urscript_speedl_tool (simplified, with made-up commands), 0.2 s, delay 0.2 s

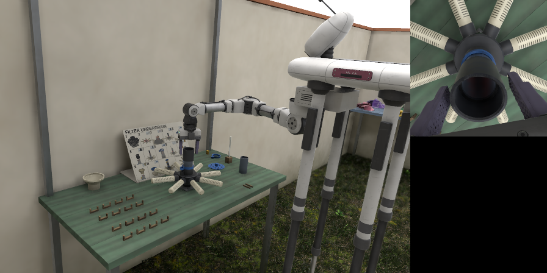R -53 542 1564, 0 100 0, 96 0 28, 74. Base. Camera 744, 2 28 96, 100 -6 0

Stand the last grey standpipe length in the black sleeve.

speedl(in_tool([0.001, 0.002, -0.073, 0.00, 0.00, 0.00]), a=5)
rq_move(84)
set_base([0.000, 0.000, 0.00])
